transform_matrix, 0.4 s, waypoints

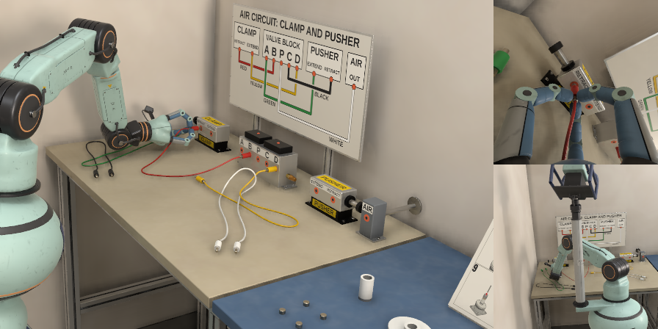R 624 363 54, 100 -3 -6, 0 -87 49, 8, tips 0 -13 132, 10 5 132, -11 6 131. Base. Camera -370 -1398 671, 53 78 -34, 83 -55 4
matrix: 0.065 0.004 0.998 0.624 0.492 -0.870 -0.028 0.363 0.868 0.493 -0.058 0.054; gripper: 0.008; thumb: 0.000 -0.013 0.132; index: 0.010 0.005 0.132; middle: -0.011 0.006 0.131
base: 0.000 0.000 0.000

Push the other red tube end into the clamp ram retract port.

matrix: 0.051 -0.020 0.998 0.629 0.494 -0.868 -0.043 0.364 0.868 0.496 -0.034 0.053; gripper: 0.000; thumb: 0.000 -0.008 0.128; index: 0.004 0.002 0.128; middle: -0.005 0.002 0.126
base: -0.001 0.000 0.000
